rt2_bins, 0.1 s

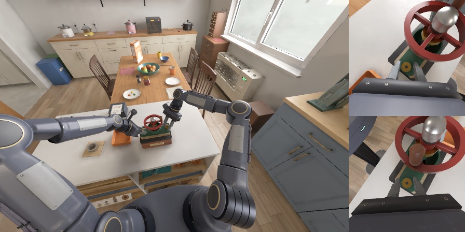R 508 -68 124, -31 46 -83, 83 56 0, 35. L 511 85 124, 31 -46 -84, -83 -56 0, 35. Base. Camera 51 -17 721, 66 -15 -73, -22 -98 0

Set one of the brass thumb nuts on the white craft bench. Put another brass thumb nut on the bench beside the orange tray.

0 128 128 128 128 128 93 174 128 128 128 126 129 92 174 128 128 128
